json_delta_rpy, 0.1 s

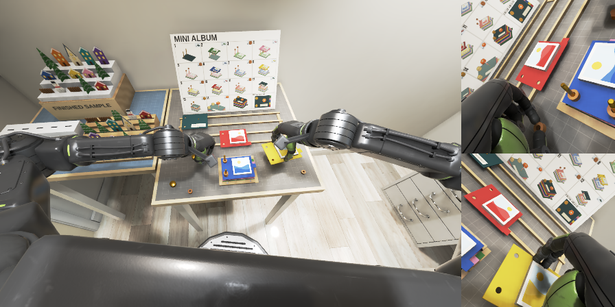R 424 -132 92, -1 -1 -100, 94 35 -1, 62, tips 15 9 124, 24 85 126, 7 85 125, -10 43 56, -22 41 51. L 406 118 32, 0 1 -100, -93 37 0, 3, tips 18 -34 106, 18 -59 108, 7 -45 63, -10 -43 56, -22 -42 51. Base. Head 5 57. Camera 92 7 547, 55 5 -84, 9 -100 0

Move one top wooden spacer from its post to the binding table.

{"right": {"position": {"x": 0.4, "y": -0.6, "z": -0.3}, "grip": 0.49}, "left": {"position": {"x": 0.1, "y": -0.2, "z": -6.0}, "grip": 0.01}}
